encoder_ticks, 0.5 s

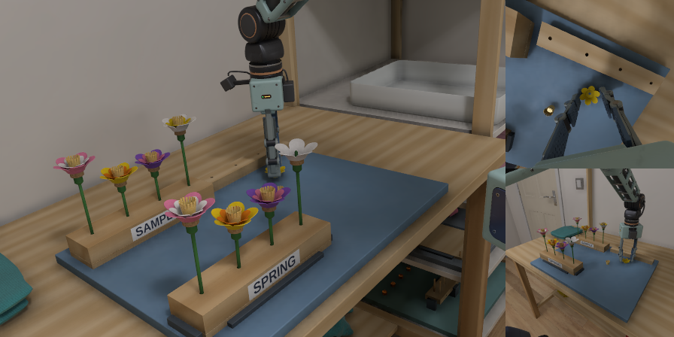R joints -10 64 8 61 -8 55 -44, 653 160 51, 0 0 -100, 89 -46 0, 46. Torso joints 366. Base. Camera -259 545 470, 86 -32 -40, -38 -92 -10
1929,2781,2136,2747,1951,2670,1551,46,366,0,0,2048

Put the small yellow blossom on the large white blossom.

1914,2658,2137,2891,1959,2647,1596,46,366,0,0,2048
